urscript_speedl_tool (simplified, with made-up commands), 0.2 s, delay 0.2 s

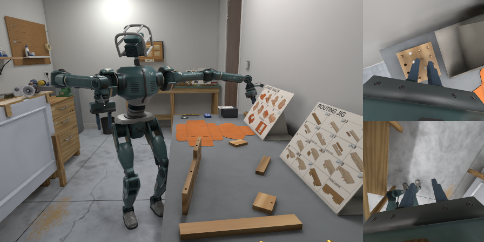R -376 323 1074, -1 100 0, -87 -1 -50, 40. L 557 372 1738, 30 94 -15, -52 3 -85, 20. Base. Camera 472, 0 27 96, 100 2 0

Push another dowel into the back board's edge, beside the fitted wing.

right: speedl(in_tool([0.000, 0.000, 0.000, 0.00, 0.00, 0.00]), a=5)
right: rq_move(162)
left: speedl(in_tool([-0.007, -0.003, 0.023, 0.00, 0.01, -0.04]), a=5)
left: rq_move(209)
set_base([0.000, 0.000, 0.00])
